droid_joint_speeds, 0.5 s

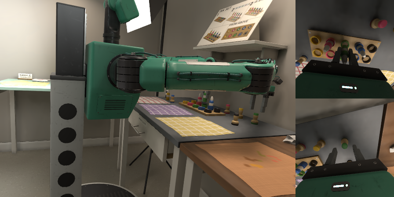R joints 94 30 -83 63 89 -99 39, 746 -253 881, -1 0 -100, -10 -100 0, 52. L joints 99 17 -92 71 98 -94 48, 691 58 887, -1 1 -100, -10 -99 -1, 24. Torso joints 452. Base. Camera -150 -858 1040, 42 89 -17, 91 -42 8

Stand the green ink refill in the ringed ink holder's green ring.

[0.00, 0.00, 0.00, 0.00, 0.00, -0.01, 0.00, 0.53, 0.01, -0.01, -0.05, -0.01, 0.03, 0.04, -0.01, 0.80, -0.004, 0.000, 0.000, 0.000]
